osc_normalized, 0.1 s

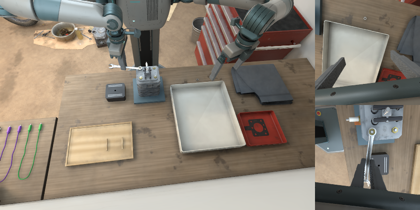R 433 -137 183, 1 -2 -100, 97 -23 1, 13. L 561 329 238, 0 0 -100, -34 94 0, 128. Base. Camera 973 -44 813, -43 7 -90, 12 99 2

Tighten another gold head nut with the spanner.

[-0.043, 0.027, 0.000, -0.002, -0.001, -0.150, 1.00, 0.000, 0.000, 0.000, 0.000, 0.000, 0.000, -1.00, 0.000, 0.000, 0.000]
